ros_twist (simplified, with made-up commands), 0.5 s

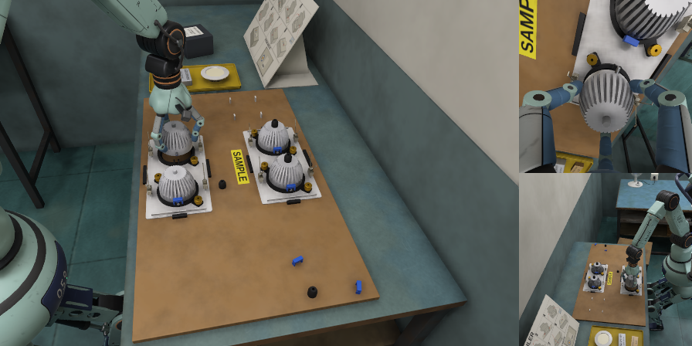R 304 271 73, 0 0 -100, -99 16 0, 74, tips 0 -44 146, 40 23 146, -39 23 146. Base. Camera 332 -469 637, 18 70 -69, 98 -21 4

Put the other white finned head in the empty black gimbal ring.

twist: {linear: {x: -0.005, y: 0.006, z: -0.039}, angular: {x: 0.00, y: 0.00, z: -0.02}}
gripper: {position: 0.060}
thumb: {thumb_x: 0.000, thumb_y: 0.000, thumb_z: 0.000}
index: {index_x: 0.000, index_y: 0.000, index_z: 0.000}
middle: {middle_x: 0.000, middle_y: 0.000, middle_z: 0.000}
cmd_vel: {linear: {x: 0.000, y: 0.000}, angular: {z: 0.000}}
